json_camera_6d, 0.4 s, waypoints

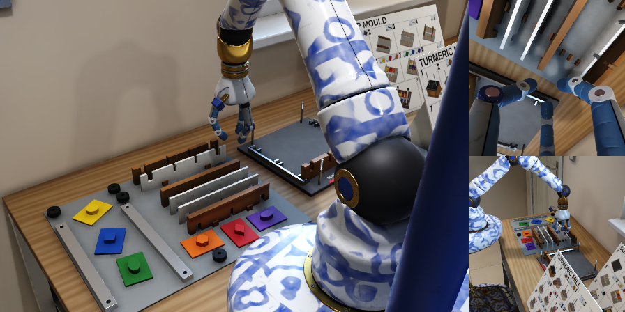R 1 -52 1101, 0 85 53, -60 -42 68, 32, tips 0 -24 147, 21 12 147, -21 12 147. Base. Camera 662, 1 -84 -54
{"arm": {"position": [0.001, -0.052, 1.101], "rotation": [-0.799, 0.320, -0.509, -0.602, -0.422, 0.678], "gripper": 0.032, "thumb": [0.000, -0.024, 0.147], "index": [0.021, 0.012, 0.147], "middle": [-0.021, 0.012, 0.147]}, "base": [0.000, 0.000, 0.000]}

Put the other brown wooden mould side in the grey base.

{"arm": {"position": [-0.142, -0.037, 1.132], "rotation": [-0.810, 0.311, -0.498, -0.587, -0.433, 0.684], "gripper": 0.033, "thumb": [0.000, -0.024, 0.147], "index": [0.021, 0.012, 0.147], "middle": [-0.021, 0.012, 0.147]}, "base": [0.000, 0.000, 0.000]}
